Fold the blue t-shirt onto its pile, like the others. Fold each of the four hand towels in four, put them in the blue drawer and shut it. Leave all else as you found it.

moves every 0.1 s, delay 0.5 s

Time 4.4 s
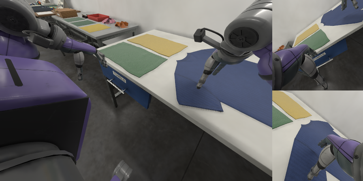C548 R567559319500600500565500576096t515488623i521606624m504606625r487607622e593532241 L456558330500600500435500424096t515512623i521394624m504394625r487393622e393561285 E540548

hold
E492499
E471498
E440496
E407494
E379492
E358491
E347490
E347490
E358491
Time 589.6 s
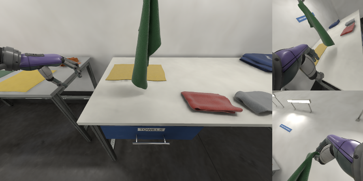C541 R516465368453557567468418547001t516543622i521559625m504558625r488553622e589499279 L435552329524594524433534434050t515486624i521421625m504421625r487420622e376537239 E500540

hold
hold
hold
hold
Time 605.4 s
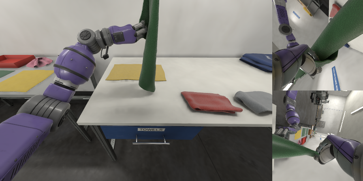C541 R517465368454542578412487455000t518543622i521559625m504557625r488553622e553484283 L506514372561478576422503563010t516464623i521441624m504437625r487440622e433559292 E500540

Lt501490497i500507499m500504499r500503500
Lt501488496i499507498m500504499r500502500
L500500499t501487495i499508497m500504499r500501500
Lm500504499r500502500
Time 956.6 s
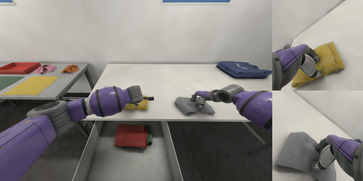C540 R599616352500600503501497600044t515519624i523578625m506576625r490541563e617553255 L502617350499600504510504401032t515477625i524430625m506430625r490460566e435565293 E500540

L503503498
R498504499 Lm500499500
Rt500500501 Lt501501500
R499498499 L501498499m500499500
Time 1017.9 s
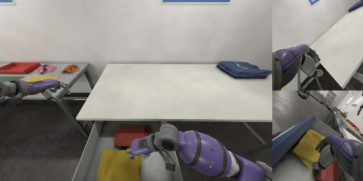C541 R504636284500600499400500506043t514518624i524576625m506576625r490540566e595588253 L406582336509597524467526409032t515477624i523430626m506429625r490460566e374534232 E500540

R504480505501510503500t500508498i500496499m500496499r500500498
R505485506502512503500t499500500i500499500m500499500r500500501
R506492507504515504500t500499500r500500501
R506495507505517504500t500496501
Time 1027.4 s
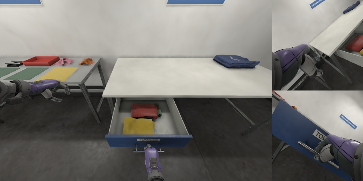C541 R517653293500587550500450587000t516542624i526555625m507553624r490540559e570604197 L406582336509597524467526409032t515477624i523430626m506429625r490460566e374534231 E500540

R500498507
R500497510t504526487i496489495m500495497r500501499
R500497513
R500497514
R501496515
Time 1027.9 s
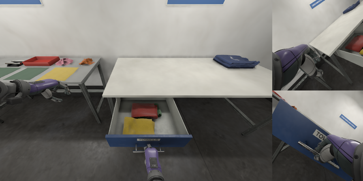C541 R517654294500587550500450587000t515542624i525553625m506552623r490542556e569604198 L406582336509597524467526409032t515477624i523430626m506429625r490460566e374534232 E500540

R501496516
R500496518
R500496520
R500496521
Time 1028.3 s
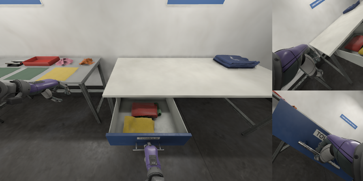C541 R517654297500587549500451587000t515543623i523552624m506551622r490543555e569605201 L406582336509597524467526409032t515477624i523430626m506429625r490460566e374534232 E500540

R500496522
R501496523e499504520
R500496524e499503521
R500496525e498503521
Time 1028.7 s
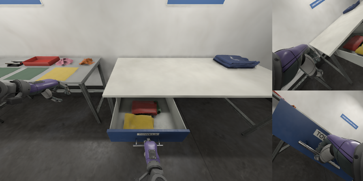C541 R517654303500587549500451587000t515543623i523552624m506551622r490543555e567607205 L406582336509597524467526409032t515477624i523430626m506429625r490460566e374534232 E500540

R500496526e496503521
R500496527m500496498e496503521
R500496527e496502522
R500496527e496501522
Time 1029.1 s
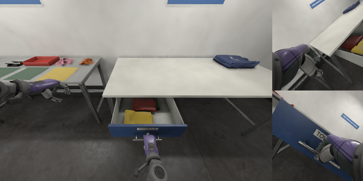C541 R517654312500587549500451587000t515543623i523552624m506551622r490543555e566608212 L406582336509597524467526409032t515477624i523430626m506429625r490460566e374534232 E500540

R500496527m499493497e496500523
R500496527e496500523
R500496527e495500523
R500496528m500494496e495499523
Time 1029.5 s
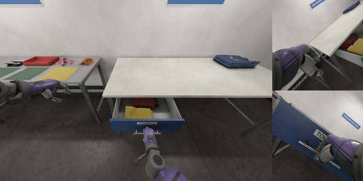C541 R517654322500587550500450587000t515543623i523552624m506551622r490543555e564609221 L406582336509597524467526409032t515477624i523430626m506429625r490460566e374534232 E500540

R500496527e495498523
R500496526e494497522
R500496526t503525488e494497521
R500496526i498490496e494496522
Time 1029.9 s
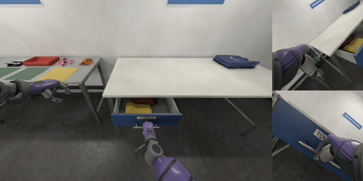C541 R517654332500587549500451587000t515543623i523552624m505550623r490543555e562610230 L406582336509597524467526409032t515477624i523430626m506429625r490460566e374534232 E500540

R500496524e495496521
R499495523e494495520
R499496523i498489495e494495519
R500496522e494495519
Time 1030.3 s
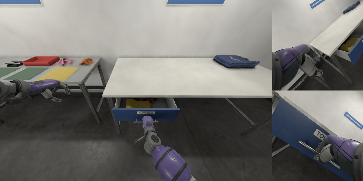C541 R517654341500587549500451587000t515543623i522552624m506550622r490543555e560609236 L406582336509597524467526409032t515477624i523430626m506429625r490460566e374534231 E500540

R500496521e494495518
R499495519e494494516
R499495518e495494515
R499496516e495495514
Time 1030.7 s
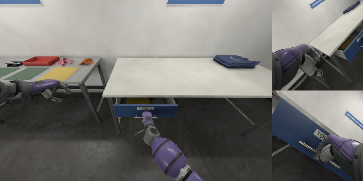C541 R517654352500587549499451587000t515543623i522552624m506550622r490543555e557607246 L406582336509597524467526409032t515477624i523430626m506429625r490460566e374534231 E500540

R499495514e496495513
R499495512
R499496511
R499496510
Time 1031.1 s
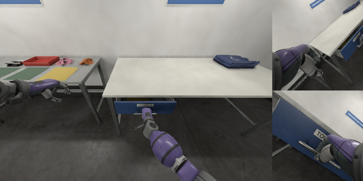C541 R517654360500587549500451587000t515543623i522552624m506550622r490543555e554605253 L406582336509597524467526409032t515477624i523430626m506429625r490460566e374534231 E500540

R499496508
R499496506
R499496505
hold
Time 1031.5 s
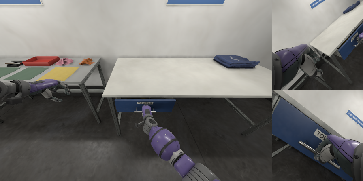C541 R517654364500587549500451587000t515543623i522552624m506550622r490543555e552603257 L406582336509597524467526409032t515477624i523430626m506429625r490460566e374534231 E500540

hold
hold
R499496505
R499497508
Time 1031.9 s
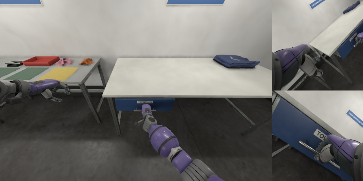C541 R517654367500587549500451587000t515543623i522552624m506550622r490543555e551602258 L406582336509597524467526409032t515477624i523430626m506429625r490460566e374534231 E500540

R499497509
R499497508
R500496507
R500496507
R499496507
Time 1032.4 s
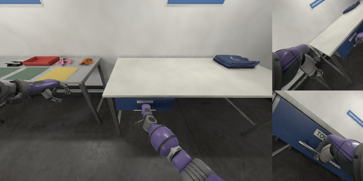C541 R517654368500587550500450587000t515543623i522551624m506550622r490543555e551602260 L406582336509597524467526409032t515477624i523430626m506429625r490460566e374534232 E500540

hold
R499496504
hold
hold
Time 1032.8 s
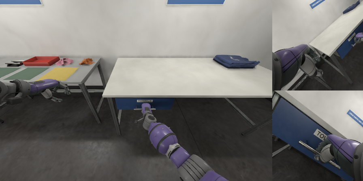C541 R517654370500587550500450587000t515543623i522551624m506550622r490543555e550601262 L406582336509597524467526409032t515477624i523430626m506429625r490460566e374534231 E500540

R500496504
R500496505
R500496506
hold
R500496506
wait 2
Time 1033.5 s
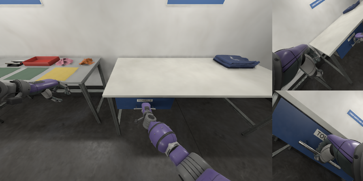C540 R517654371500587550499450587000t515543623i522551624m506549622r490543555e549600262 L406582336509597524467526409032t515477624i523430626m506429625r490460566e374534232 E500540

hold
R500495503t503523490i499493497m499496498r500500501
R500496501t502512495i500498499m500501500r500498505
R500496500t501498500i501506501m500507503r500498508
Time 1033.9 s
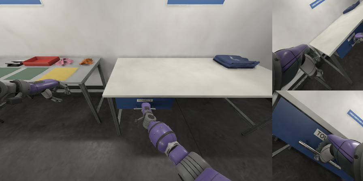C540 R517655372500587550499450587000t515543623i522550623m506549622r490543555e549600263 L406582336509597524467526409032t515477624i523430626m506429625r490460566e374534232 E500540

R500497499t500494501i501507502m501508504r500500507
Rt500490501i501509502m500509503r500500506
R500500498t500492500i501506501m500506501r500499504
Rt500495500
Rt500499500
Rt500502500
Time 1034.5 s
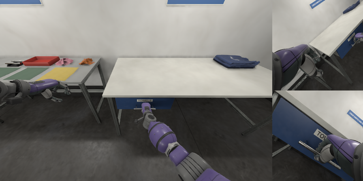C541 R517654371500587550499450587000t515540624i523553624m506553623r490541561e549600262 L406582336509597524467526409032t515477624i523430626m506429625r490460566e374534231 E500540

Rt500499500i500502500m500502500
Rt500499500
Ri500502500
hold
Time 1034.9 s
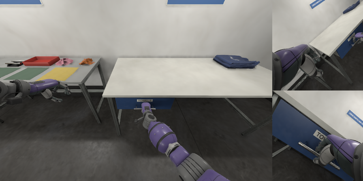C541 R517654371500587550500450587014t515531624i524560625m506561625r490540566e549601262 L406582336509597524467526409032t515477624i523430626m506429625r490460566e374534232 E500540

Rt500498500i500503500m500503500
hold
Rm500502500
hold
Rt501497500i500502500m500502500
R500499499
hold
Rt500499500
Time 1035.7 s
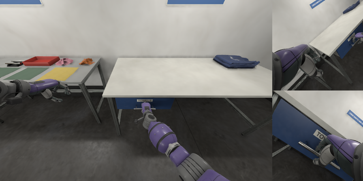C541 R517654371500587550500450587021t514529624i524565625m506565625r490540566e549601262 L406582336509597524467526409032t515477624i523430626m506429625r490460566e374534232 E500540

Rt500498500i500502500m500502500 Lt500503500i500497500m500498500
Lt500508500i500492500m500492500
Ri500502500m500502500 Lt500513500i500487500m500487500
Lt500517500i500484500m500483500
Lt500518500i500482500m500482500
Lt500518500i500482499m500482500
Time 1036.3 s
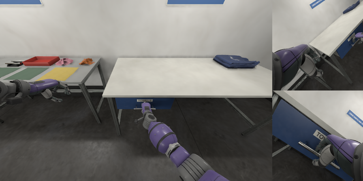C541 R517653370500587550500450587026t515526624i524567625m506567625r490540566e550601261 L406582336509597524467526409033t515477624i523429626m506429625r490460566e374534232 E500540

Lt500517499i500484499m500483500
Lt500512498i500490499
Li500494499m500494500
hold
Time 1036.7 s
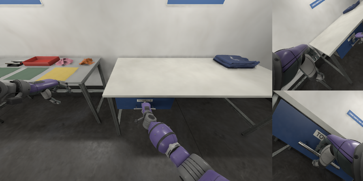C541 R517653370500587550500450587029t515525624i524569625m506569625r490540566e550601262 L406582336509597524467526409068t515495625i523411626m506411625r490460566e374534232 E500540

R500499499t500499500i500501500
R500495497
R500490494m500501500
R500487493
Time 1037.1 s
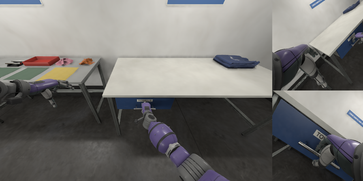C541 R517653370500587550500450587029t515525624i524569625m506569625r490540566e550601262 L406582336509597524467526409096t515512623i524395624m507394625r490460566e374534232 E500540

R500487493t500499500
R500487493
R501486492t500497500i500502500m500502500
R502486489t500497500i500503500m500503500
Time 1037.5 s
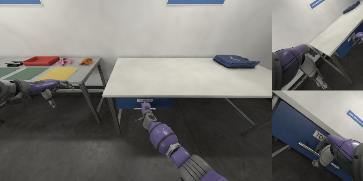C541 R517651369500587550500450587030t515524624i524570625m506569625r490540566e551602260 L406582336509597524467526409096t515512623i524394624m507394625r490460566e375534232 E500540

R503485486
R503485485t500496500i500505500m500504500e515502490
R504485484t500498500i500502500m500502500e516502490
R504485484t500494500i500506500m500506500e514502489
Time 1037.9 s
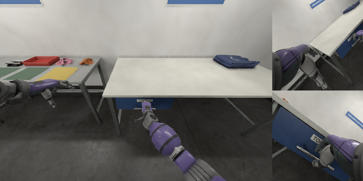C541 R517645366500587550500450587032t515523624i524570625m506570625r490540566e555603257 L406582336509597524467526409096t515512623i524394624m507394625r490460566e374534231 E500540

R503485484t500498500i500501500m500502500e512502489
R503484485t500493500i500506500m500506500e511501490
R504485484t500498500i500501500m500501500e511501490
R504488485t500493500i500507500m500507500e510501490
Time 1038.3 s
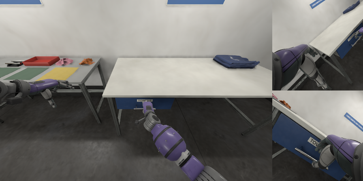C540 R518639360500587550500450587041t515519624i524575626m506575625r490540566e562604252 L406582336509597524467526409096t515512623i524394624m507394625r490460566e374534232 E500540

R504490485t500499500i500502500m500501500e509501490
R505490486t500493500i500507500m500507500e509501490
R505490486t500498500i500501500m500502500e509500490
R504491486t500493500i500507500m500507500e509500491
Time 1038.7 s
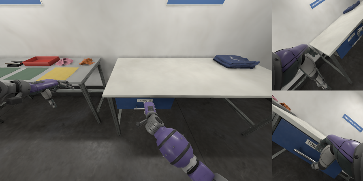C541 R520632353500587550500450587051t515514624i524579626m506580625r490540566e567605248 L406582336509597524467526409096t515512623i524394624m507394625r490460566e375534232 E500540

R504491486t500498500i500502500m500502500e508500491
R504491485t500493500i500507500m500507500e508500490
R505491486t501497500i500502500m500502500e508499491
R505491486t501492500i500507500m500507500e508499491
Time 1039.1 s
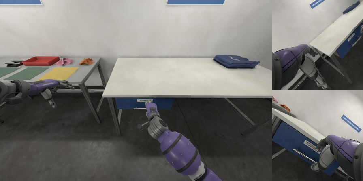C541 R522628346500587550500450587061t515509624i524585626m506585625r490540566e571605243 L406582336509597524467526409096t515512623i524394624m507394625r490460566e374534232 E500540

R505490486t500497500i500503500m500503500e508499491
R504491485t500492500i500508500m500508500e508499491
R504491485t500497500i500503500m500503500e508499491
R504491486t500493500i500507500m500508500e507498491
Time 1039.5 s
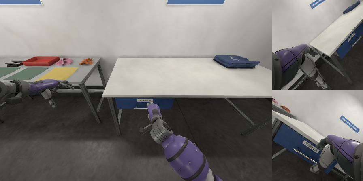C541 R523624340500587550500450587072t515504625i524590626m506590626r490540566e574605239 L406582336509597524467526409096t515512623i524394624m507394625r490460566e374534232 E500540

R505490486t500497500i500503500m500504500e507498491
R505490486t500492498i500507498m500508499e507498491
R504492486m500506500e507498492
R502495492
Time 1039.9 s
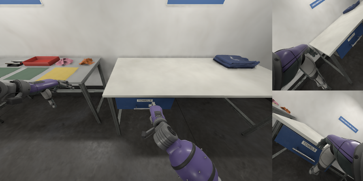C541 R525620334500587550500450587086t515496625i524597626m507597626r490540566e578604235 L406582336509597524467526409096t515512623i524394624m507394625r490460566e374534232 E500540

hold
R500500500
hold
hold
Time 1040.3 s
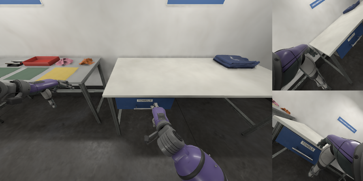C541 R527616328500587550500450587096t515490623i524604625m507605625r490540566e581604231 L406582336509597524467526409096t515512623i524394624m507394625r490460566e374534232 E500540

hold
hold
hold
hold
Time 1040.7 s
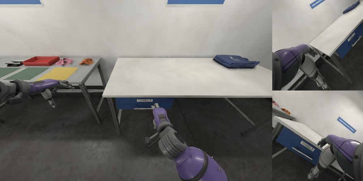C541 R527615327500587550500450587096t515488623i524605624m507607626r490540566e581604231 L406582336509597524467526409096t515512623i524394624m507394625r490460566e374534232 E500540

hold
hold
hold
hold
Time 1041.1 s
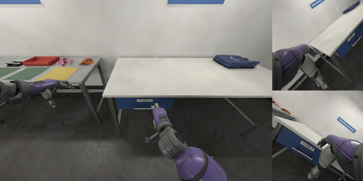C541 R527615327500587550500450587096t515488623i524605624m507607626r490540566e581604231 L406582336509597524467526409096t515512623i524394624m507394625r490460566e374534232 E500540

done
